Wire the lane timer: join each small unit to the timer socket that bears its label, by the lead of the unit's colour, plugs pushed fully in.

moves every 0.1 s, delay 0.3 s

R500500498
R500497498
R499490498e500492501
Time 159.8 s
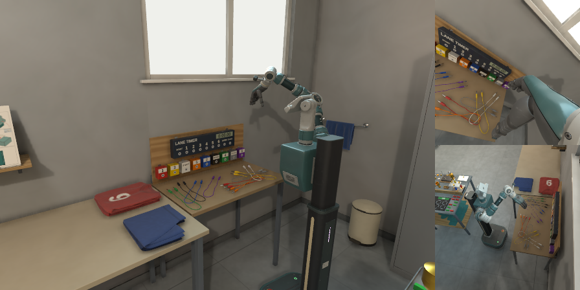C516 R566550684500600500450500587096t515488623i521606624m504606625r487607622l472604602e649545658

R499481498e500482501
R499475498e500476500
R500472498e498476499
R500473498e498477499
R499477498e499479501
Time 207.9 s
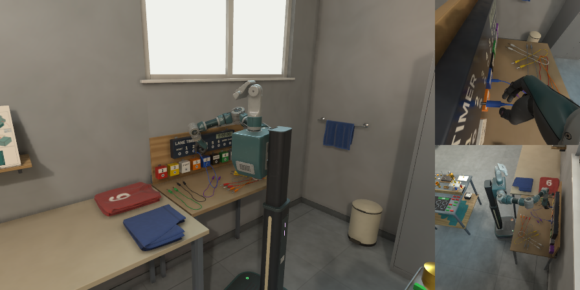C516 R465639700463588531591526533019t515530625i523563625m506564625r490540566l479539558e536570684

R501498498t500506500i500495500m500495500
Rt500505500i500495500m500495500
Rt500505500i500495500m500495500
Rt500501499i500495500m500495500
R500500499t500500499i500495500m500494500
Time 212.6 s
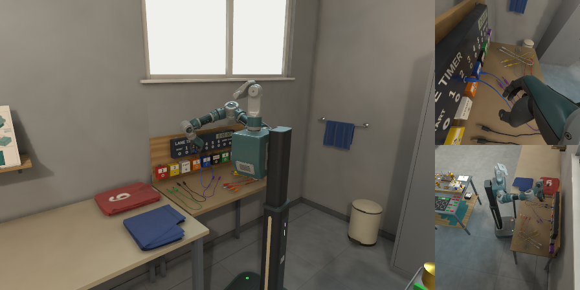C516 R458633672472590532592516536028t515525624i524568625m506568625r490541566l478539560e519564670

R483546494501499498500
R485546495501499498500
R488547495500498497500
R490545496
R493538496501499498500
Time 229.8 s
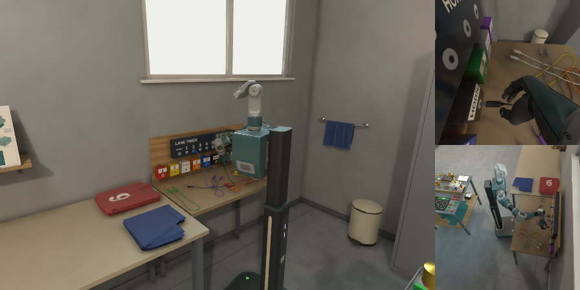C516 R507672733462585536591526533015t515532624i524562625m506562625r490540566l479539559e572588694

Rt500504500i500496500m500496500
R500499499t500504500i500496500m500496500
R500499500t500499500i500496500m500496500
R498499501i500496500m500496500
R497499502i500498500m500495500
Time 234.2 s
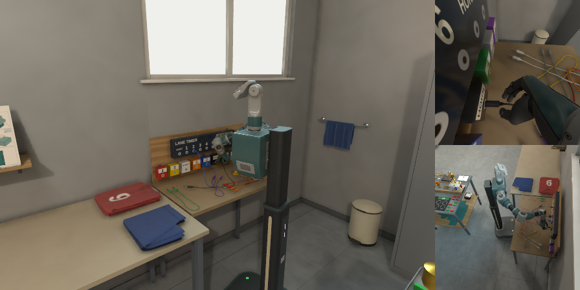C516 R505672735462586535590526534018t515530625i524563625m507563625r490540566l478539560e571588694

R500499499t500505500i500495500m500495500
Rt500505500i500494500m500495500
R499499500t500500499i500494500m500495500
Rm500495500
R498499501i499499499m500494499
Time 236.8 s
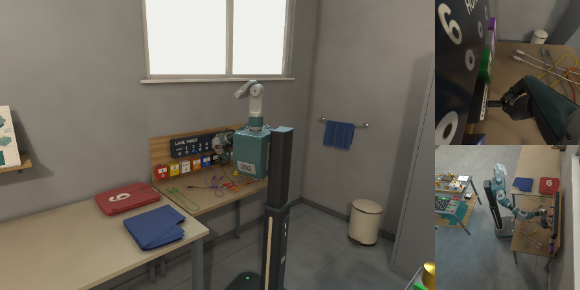C516 R504672736462586536591526532000t512540624i524553626m506548624r490542557l478542551e569589694

R502495497t502483502i501515499m501517502r500497504
R504493495t500493501i500507499m500508501r500499503l500500503
R505489494t500499500i499501500m500502500
R506486493m500498500r500500502
R507484491r500501502
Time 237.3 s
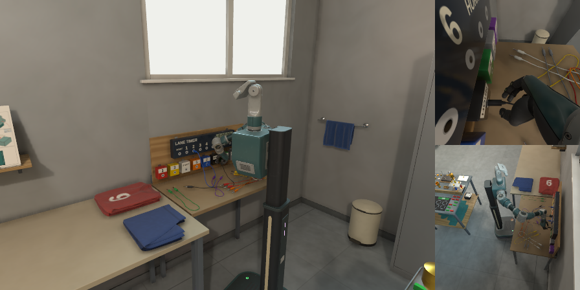C516 R504671736462585536590527533030t515524624i524569625m506569625r490539563l479539558e571588694

R510484487499497498500i500499500e512492499
R513484481498493496500e518489498
R515481472497489495500
R514477463497487495500
R509477457497486495500
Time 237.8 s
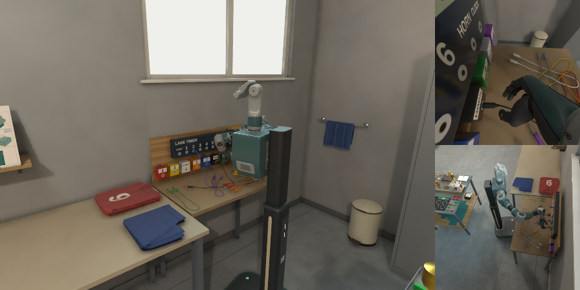C516 R508664731462586534590525536028t515525624i524569625m506568625r490540566l478539559e578584693

R501479454498485494500
R492482454498485494500
R485484454498485494500
R478488456498485494500
R474491457498485494500e465487501
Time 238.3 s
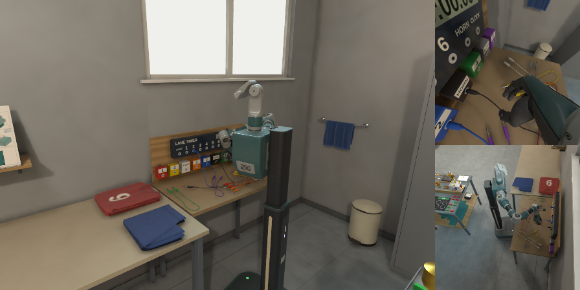C516 R513653711464591521581519556028t515525624i524568625m506568625r490540566l478539559e586580692

R470495459498485494500
R467497461499485494500
R464500462499485494500
R462503464499485494500
R461506466500485493500
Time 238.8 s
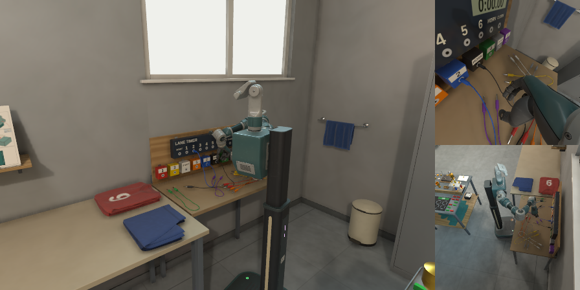C516 R500649689470595510565513575028t515525624i524568625m506568625r490540566l478539559e567575692

R461508468500485494500
R460511470501486494500e450500484
R460514471501486494500
R460518472501485494500
R463521475501485494500
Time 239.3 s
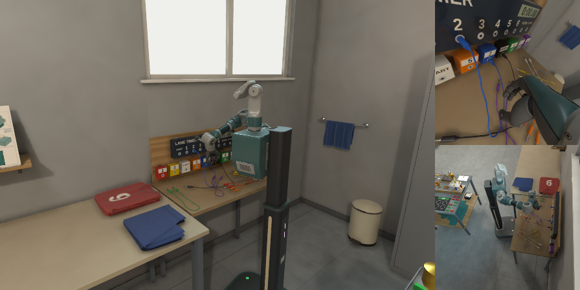C516 R481652671480598503544507590028t515525624i524568625m506568625r490540566l478539559e540574686

R470521481502487495500
R479518486502490497500
R489511492501494498500
hold
hold
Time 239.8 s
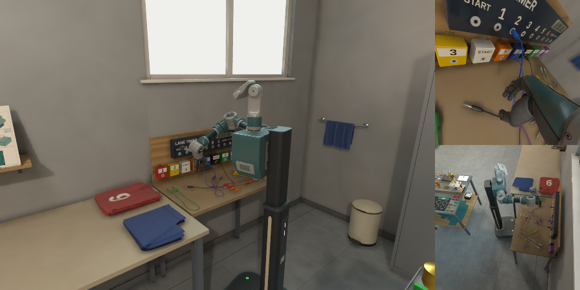C516 R463662659490600502521500598028t515525624i524568625m506568625r490540566l478539559e521579676

hold
hold
hold
R494509502500499501500
R489519505500498501500
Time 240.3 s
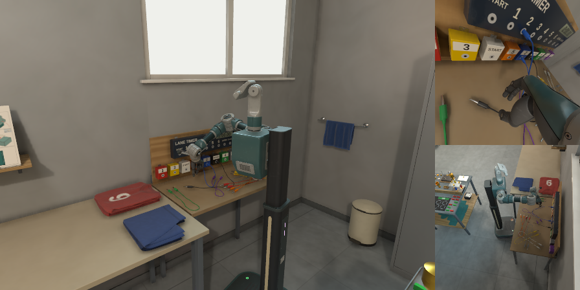C516 R461664658492600502518500598028t515525624i524568625m506568625r490540566l478539559e520580675

R487527506500498500500
R488529506500498500500
R490530505500498500500
R493529503500497500500
R496527502
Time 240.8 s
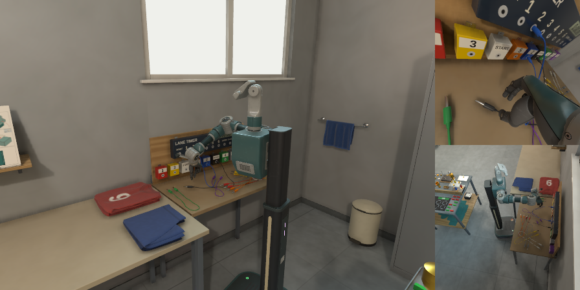C516 R456674661491600501515500599028t515525624i524568625m506568625r490540566l478539559e517586674

R498523500500498501500
R499517499
R500511499
R500505499
hold
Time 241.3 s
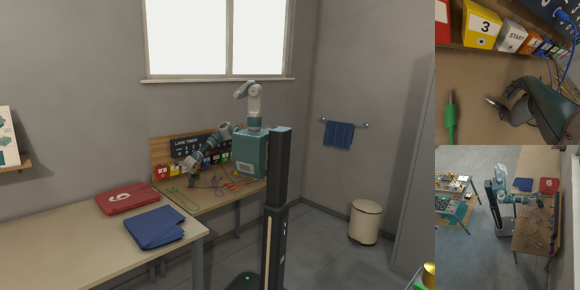C516 R453687662491600501511500599028t515525624i524568625m506568625r490540566l478539559e515595672

Rm500502501
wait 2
R500501497500501500500t500504500i500495500m500497501
R500500496501502500500
R500500496501502500500t500504500i500495500
R501501496501502500500t500504500i500495500m500496500e498507498
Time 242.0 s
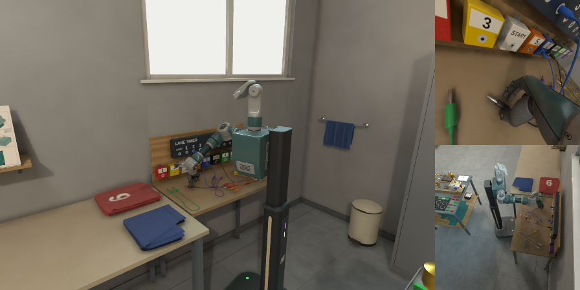C516 R453687662491600501511500599028t515525624i524568625m506567624r490540566l478539559e514595671

R501501497t500504500i500495500m500496500e502510501
Rt500504500i500495500m500496500e504512502
Rt500504500i500494500m500496501
Rt500499500i500499500m500496501
Rm500496501
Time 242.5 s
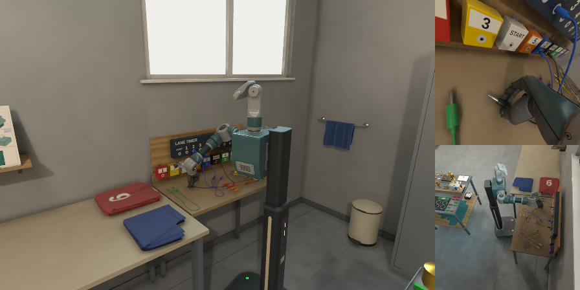C516 R453687661491600503514498599015t515531624i524560626m506562625r490540566l478539559e514598671

Rm500495500
Rt500503499i500498499m500500499
Rt501511497i499494498m500498498r500500499l501500499
Rt501519494i498491497m500495497r500500497l501500497
Rt502523492i498489496m499491496
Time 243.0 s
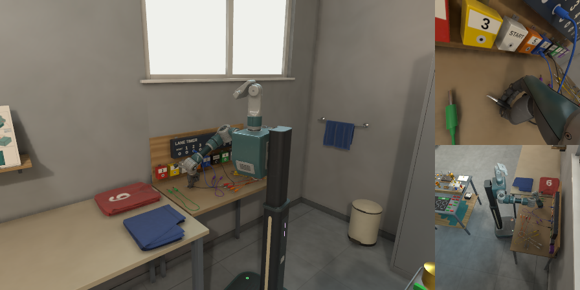C516 R453687662491600503514498599013t515529625i524558626m506557625r490540566l478539559e515598671

Rr500500497
Rt502521493i498489496m499491496r500500497l500500498
Rl500500498
Rr500500497l500501498
hold
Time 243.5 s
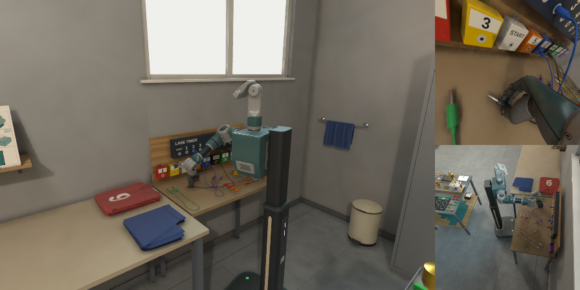C516 R453687661491600503514498599009t515533624i524557625m506557624r490540563l479539556e515599671

Rr500501497l500501498
R502499496
R504497493
R507495489t502519493r500501498l500501498
R509493486
R512491484
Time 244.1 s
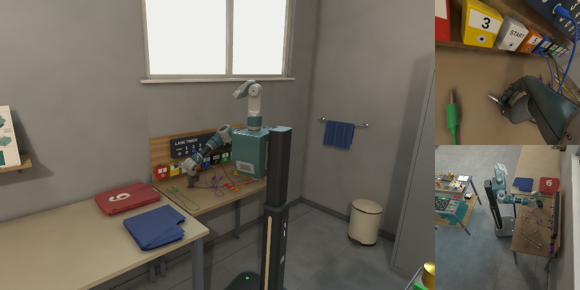C516 R454687660491600503514498599009t515533624i524557625m506557625r490541558l479541553e515598671

R513489483m500492497r499501499
R515487482
R514485481
R511479488500503502500
R506472497500506505500
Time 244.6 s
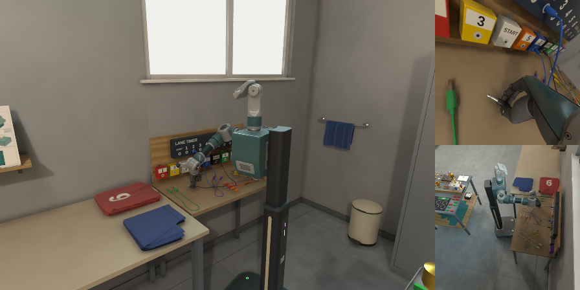C516 R459683654490599503514498599009t515533624i524557625m506558625r490542556l478542551e515596672

R508464506499508507500
R512457512499509507500
R517456518499510508500
R521459522500510508500
R525465527500510508500
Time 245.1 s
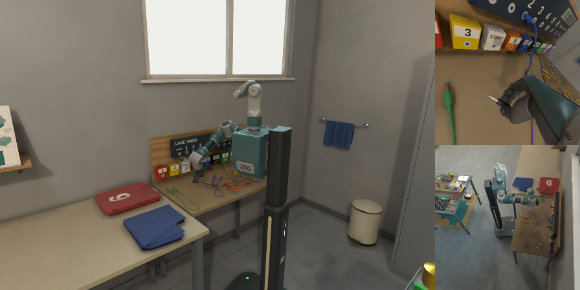C516 R464669652483599503523501597009t515533624i524557625m506558625r490542556l478542551e521587678

R527469530500510508500
R529474533501510508500
R530477534501510508500
R530480535502510508500
R531482536502511508500
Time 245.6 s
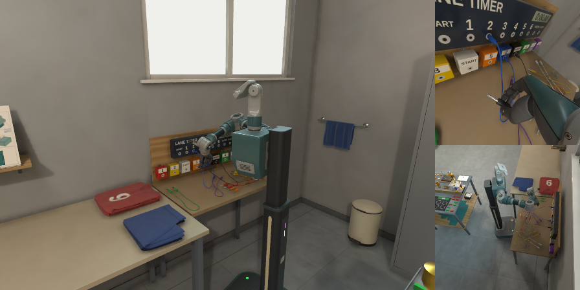C516 R476650666469595506539506592009t515533624i524557625m506558625r490542556l478542551e543578688

R531484537502511508500e553498506
R531486537502510508500e552500502
R531488537503510508500e552503500
R532489537503510508500
R531490538504510508500
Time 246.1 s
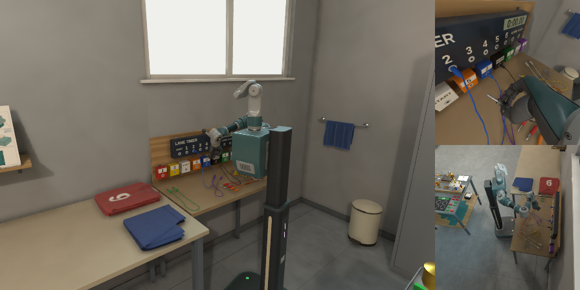C516 R491640686458589515554512583009t515533624i524557625m506558625r490542556l478542551e570577693

R531491539504510508500
R530492539504510507500
R530492539504510507500
R530492538505511507500
R530493539505511507500
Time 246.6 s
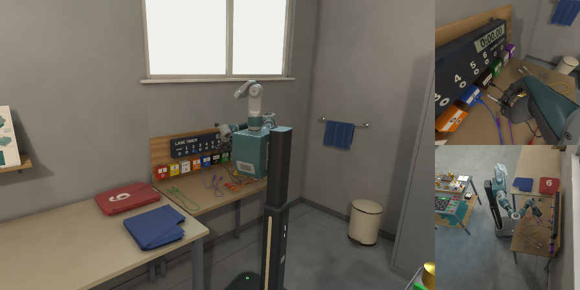C516 R507635707449581528566516573009t515533624i524557625m506558625r490542556l478542551e595582690

R529494539506510507500
R529494540506510507500
R528494540506510507500
R526493539506510507500
R521494532505509506500
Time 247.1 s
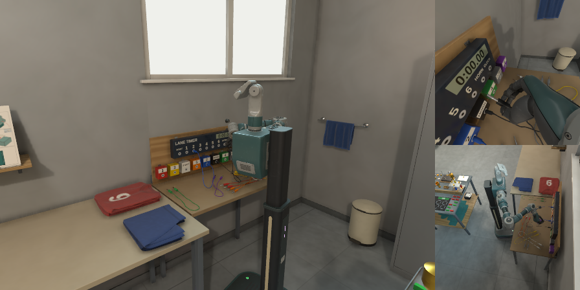C516 R522631729446571544576520562009t515533624i524557625m506558625r490542556l478542551e610587684

R515495524504507504500
R505501511499502500500t503518494m499491496r500501500
R496507501494497497500
R492511497489494494500
R492511497486492493500
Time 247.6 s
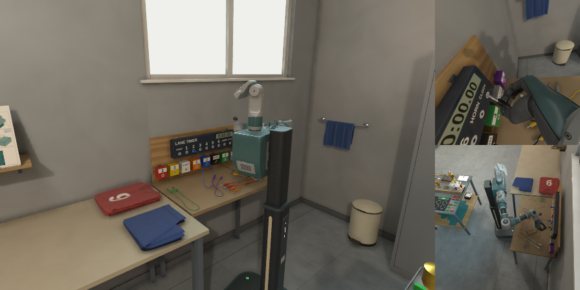C516 R533629747447562557583523551009t515533624i524557625m506558625r490542556l478542551e614589682

R492511497485491492500
R492511496485491492500e486492506
R491511496486492491500e484490507
R491510497487492491500
R492510497488493492500
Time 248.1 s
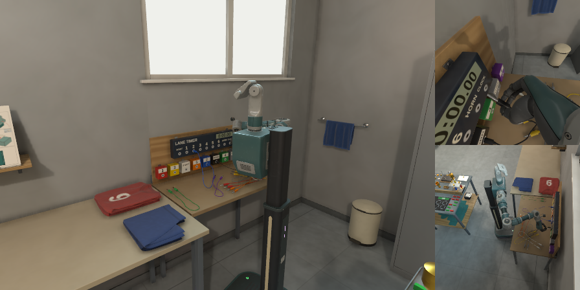C516 R529635746449579535579526556009t515533624i524557625m506557625r490543556l478542551e609586685

R493509497490494493500
R496505497495496496500
hold
R501499498500500500500
hold
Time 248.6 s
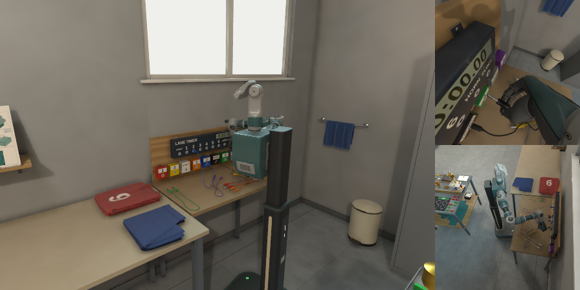C516 R525641744459590512575527560009t515533624i524557625m506557625r490543556l478542551e601583688

hold
hold
R497498504498499498500
R494496509495497495500
R493495510493496494500
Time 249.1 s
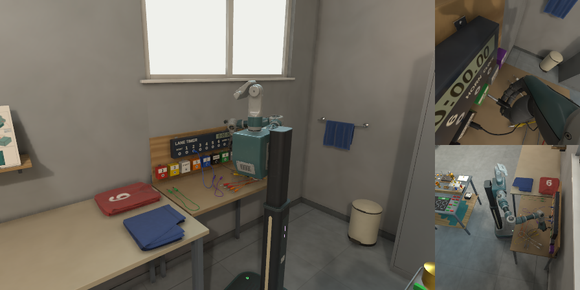C516 R525641744459590511575527561009t515533624i524557625m506557625r490543556l478542551e601583688

R494495508494496495500
R496496505496498497500
R497497504
R497498503
R497499502
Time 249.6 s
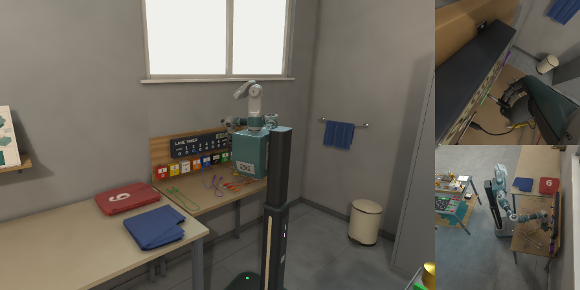C516 R522640748466594500574526562009t515533624i524557625m506557625r490543556l478542551e592581690

R498499500
hold
hold
R501497500501500500500
R500495502501500501500
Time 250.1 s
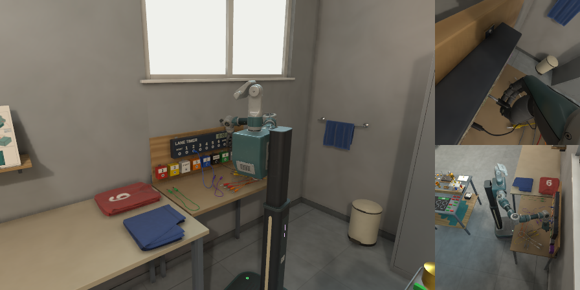C516 R521640750466594500574526562009t515533624i524557625m506557625r490543556l478542551e590580691

R499495503501500501500t501519494i498488496
R498496503502501501500
R497497502502501501500
R497498502
R496498502501500501500
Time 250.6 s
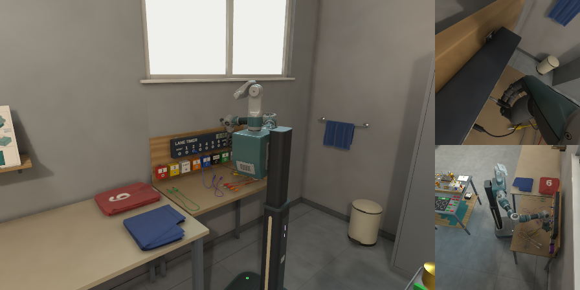C516 R521639751465594502574526562009t514532624i524556626m506557625r490543556l478542551e590580691

R496499502t504520493i498490495
hold
hold
hold
R499499499t506520493
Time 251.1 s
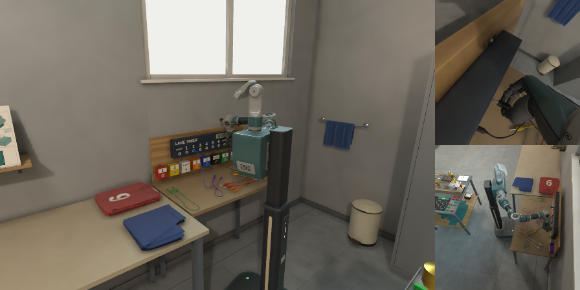C516 R520638752465593503574526562009t512532624i524555625m506557625r490543556l478542551e589580691

R499498498
R498498499
R498498500
R498498501
R498499501
R498501500
R499501499t506520493i497490496m500493497
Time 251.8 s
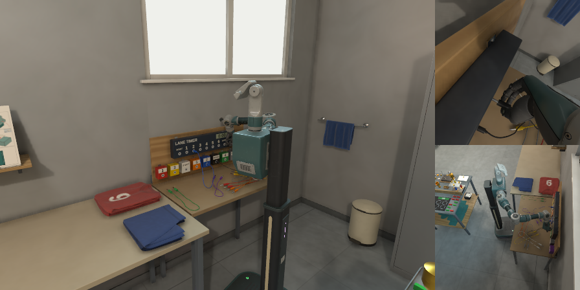C516 R520638752465593503574526562009t513532624i524556625m506557625r490543556l478542551e589580691

R499501499
R499502499
R499501500
R498500500
R498500500
